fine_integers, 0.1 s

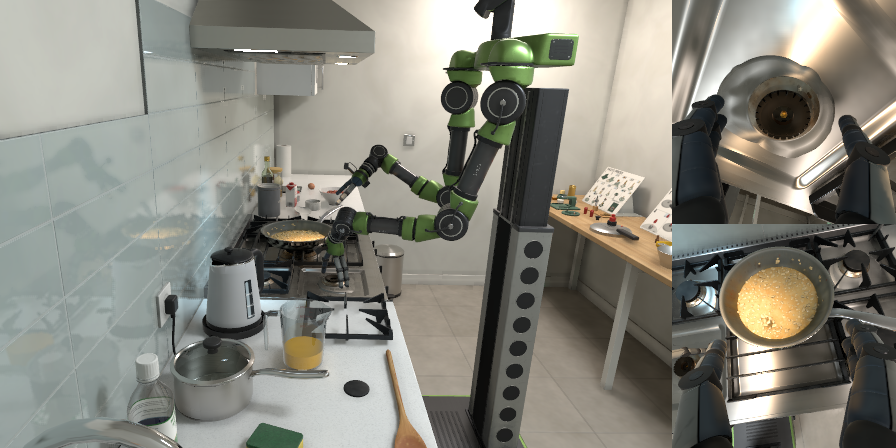R 514 -306 235, 66 -6 -75, -9 -100 0, 126, tips 0 -75 146, 12 74 147, -12 74 147. L 539 15 23, 0 0 -100, 50 -87 0, 126, tips 0 72 146, 12 -72 147, -12 -72 147. Base. Camera 579 1575 685, -3 -96 -29, -100 2 3
51423,-30577,23472,29050,-1255,11088,12610,0,-7486,14559,1152,7368,14672,-1151,7367,14672,53928,1539,2280,-30328,-8046,9,12610,0,7202,14630,1151,-7205,14699,-1152,-7244,14695,0,0,0

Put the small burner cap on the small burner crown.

51403,-30595,23474,29037,-1250,11098,12610,0,-7484,14560,1152,7362,14675,-1151,7362,14675,53921,1522,2360,-30326,-8045,6,12588,0,7249,14581,1152,-7112,14662,-1151,-7133,14665,-4,-1,-1
